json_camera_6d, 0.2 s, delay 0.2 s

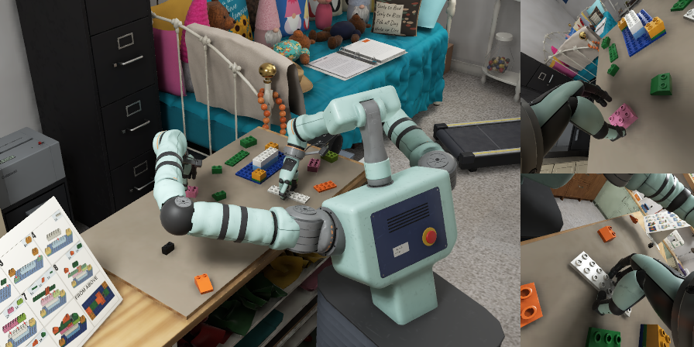R 83 66 1947, 1 85 53, -53 46 -72, 15, tips 14 20 91, 15 60 91, 5 37 55. L -211 23 1926, 1 85 53, -18 52 -84, 50, tips 13 -8 105, 20 -71 106, 6 -71 105. Base. Camera 1092, -1 -85 -53
{"right": {"position": [0.083, 0.066, 1.947], "rotation": [0.849, 0.275, -0.450, -0.528, 0.455, -0.717], "gripper": 0.015, "thumb": [0.014, 0.020, 0.091], "index": [0.015, 0.060, 0.091], "middle": [0.005, 0.037, 0.055]}, "left": {"position": [-0.211, 0.023, 1.926], "rotation": [0.984, 0.088, -0.152, -0.176, 0.520, -0.836], "gripper": 0.050, "thumb": [0.013, -0.008, 0.105], "index": [0.020, -0.071, 0.106], "middle": [0.006, -0.071, 0.105]}, "base": [0.000, 0.000, 0.000]}

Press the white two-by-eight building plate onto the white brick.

{"right": {"position": [0.081, 0.041, 1.940], "rotation": [0.806, 0.314, -0.502, -0.592, 0.428, -0.683], "gripper": 0.001, "thumb": [0.015, 0.035, 0.085], "index": [0.017, 0.044, 0.084], "middle": [0.005, 0.038, 0.053]}, "left": {"position": [-0.211, 0.022, 1.926], "rotation": [0.984, 0.089, -0.152, -0.176, 0.520, -0.836], "gripper": 0.050, "thumb": [0.013, -0.007, 0.104], "index": [0.021, -0.070, 0.106], "middle": [0.006, -0.071, 0.105]}, "base": [0.000, 0.000, 0.000]}
